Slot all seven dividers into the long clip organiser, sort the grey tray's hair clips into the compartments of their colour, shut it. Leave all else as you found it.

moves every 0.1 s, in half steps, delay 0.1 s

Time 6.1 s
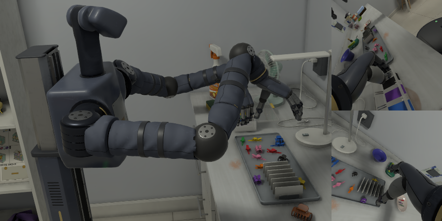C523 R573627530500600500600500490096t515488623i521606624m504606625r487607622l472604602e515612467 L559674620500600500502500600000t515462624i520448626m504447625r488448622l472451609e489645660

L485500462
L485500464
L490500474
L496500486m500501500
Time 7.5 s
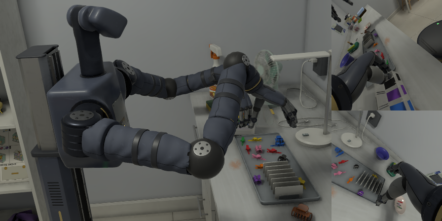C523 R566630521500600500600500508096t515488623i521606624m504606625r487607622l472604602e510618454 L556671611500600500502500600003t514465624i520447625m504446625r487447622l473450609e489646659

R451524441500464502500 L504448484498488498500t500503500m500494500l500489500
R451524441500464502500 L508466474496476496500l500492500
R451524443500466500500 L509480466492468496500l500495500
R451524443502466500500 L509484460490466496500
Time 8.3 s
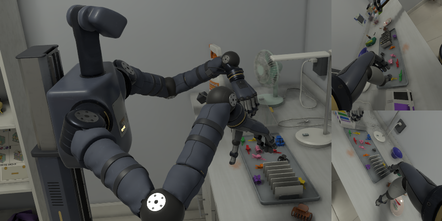C523 R544641496500600500582500557096t515488623i521606624m504606625r487607622l472604602e484629423 L559657599505600493467508594015t515468624i520438625m504438625r487438622l472436609e490646659

R451524443500466500500 L504496470484468492500
R451524441500464500500 L502498474482468492500
R451524441500464500500 L500500476480468492500i501500500
R451524443500466502500 L500502478480468492500
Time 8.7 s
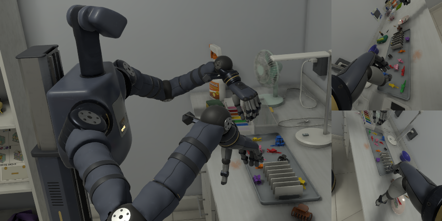C523 R533646484500600500564500576096t515488623i521606624m504606625r487607622l472604602e467629413 L561656591513598484446520581015t515468624i520438625m504438625r487438621l472436609e486649660

R455522447500470502500 L500502478482468492500
R463518455500474500500 L498502478480470492500
R471514464500478500500 L496502482478472490500
R480510476500484502500 L492502490478472490500
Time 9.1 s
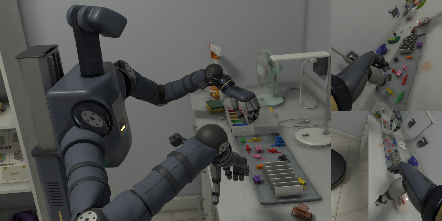C523 R524650472500600500545499589096t515488623i521606624m504606625r487607622l472604602e453626408 L561656586523594474430535563015t515468624i521438625m504438625r487438621l472436609e479655660

R490506488 L488502498478472488500
R496502496 L484502502476474488500
R500500500498500500500 L484504502476476488500
L484504502476476488500
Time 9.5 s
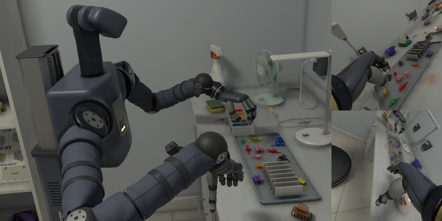C523 R521652469500600501539500592096t515488623i521606624m504606625r487607622l472604602e449624407 L559656585537586464423550540015t515468624i521438625m504438625r487438621l472436609e468663658

R500500500 L484504502476474488500
L482502502476474486500
L472502508476478484500
L462504517476480482500
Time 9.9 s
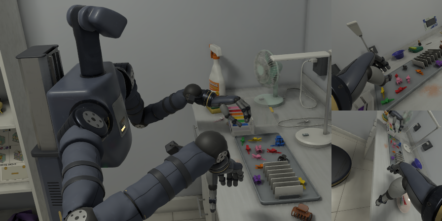C523 R521652469500600500539500592096t515488623i521606624m504606625r487607622l472604602e450625407 L556656585552574457423562515015t515468624i521438625m504438625r487438621l472436609e455675648

L456506523474482480500
L454504523474482478500
L454504523476482478500
L450504523476484478500
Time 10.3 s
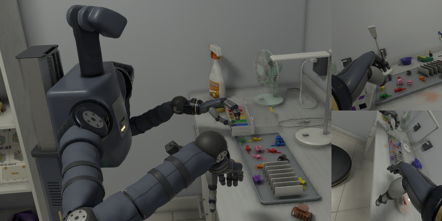C523 R521652469500600500539500592096t515488623i521606624m504606625r487607622l472604602e450625407 L548656589567557453432573491015t515468624i521438625m504438625r487438621l472436609e432682636

L434504519476488474500
L418500517478494472500
L410498513482498470500
L412498511484500470500
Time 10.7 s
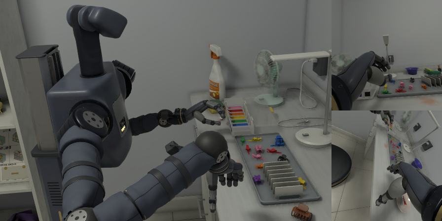C523 R521652469500600500539500592096t515488623i521606624m504606625r487607622l472604602e450625407 L534656594580535451448581472015t515468624i521438625m504438625r487438621l472436609e408677628

L428500509486502476500
L448500505490502482500
L472500500494502490500
hold
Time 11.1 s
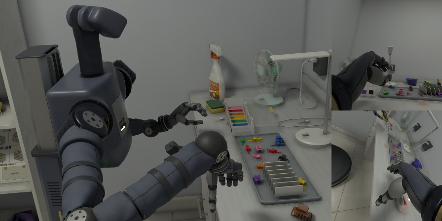C523 R521652469500600500539500592096t515488623i521606624m504606625r487607622l472604602e450625407 L518655596585515449463586464015t515468624i521438625m504438625r487438621l472436609e394664632

L500500500
hold
Re498492498
R500492500e498484498 L500492500e500494498
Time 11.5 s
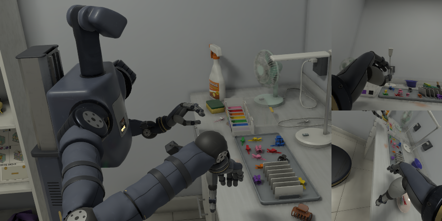C523 R521652469500600500539500592096t515488623i521606624m504606625r487607622l472604602e450625407 L517654596585513448464586463015t515468624i521438625m504438625r487438621l472436609e393663633

R500476500e498474500 L500478500e500480496
R500462500e500464500 L500462500e500464498
R500452500e500458500 L500450500e500456500
R500446500e502456500 L500446500e500456500
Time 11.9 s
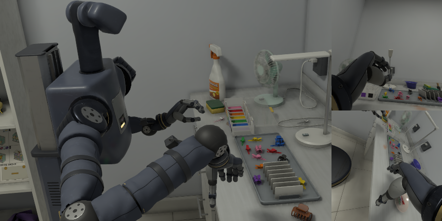C523 R521647469500600500539500592096t515488623i521606624m504606625r487607622l472604602e450619406 L517650596585513448464586463015t515468624i521438625m504438625r487438621l472436609e393659632

R500452500e502456500 L500452500e500458500
R500458500e500458500 L500458500e500458500
R500458500e500458500 L500458500e500458500
R500458500e500458500 L500460500e500458500
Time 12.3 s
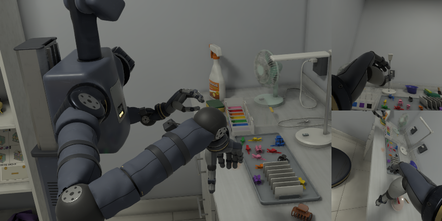C523 R521637469500600500539500592096t515488623i521606624m504606625r487607622l472604602e450610406 L517639596585513448464586463015t515468624i521438625m504438625r487438621l472436609e393650633

R500458500e500458500 L500460500e500458500
R500460500e498458500 L500462500e500458500
R500470500e496460500 L500470500e502458500
R500486500e496474500 L500484500e502474500
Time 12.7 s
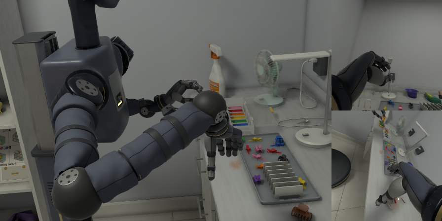C523 R521627469500600500539500592096t515488623i521606624m504606625r487607622l472604602e450601406 L517630596585513448464586463015t515468624i521438625m504438625r487438621l472436609e393641633

hold
hold
hold
hold
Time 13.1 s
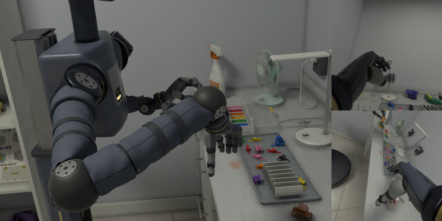C523 R521626469500600500539500592096t515488623i521606624m504606625r487607622l472604602e449597406 L517629596585513448464586463015t515468624i521438625m504438625r487438621l472436609e393637633

hold
B500500502
L500500500 B500500507
B500500514
B500500521
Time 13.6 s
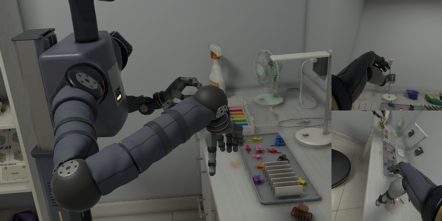C523 R522626470500600500538500593096t515488623i521606624m504606625r487607622l472604602e450597407 L517628597585513449465586463015t515468624i521438625m504438625r487438621l472436609e393637632

R500500502 B500500527
B500500532
R500500502 B500500538
L498500502 B500500543
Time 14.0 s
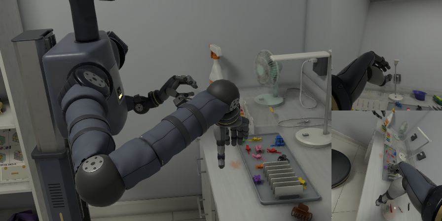C523 R528626479500600500530500595096t515488623i521606624m504606625r487607622l472604602e461597409 L512628605589513457468586460015t515468624i521438625m504438625r487438621l472436609e386637630

B500500549
R500498502 B500500554
B500500559
B500500563
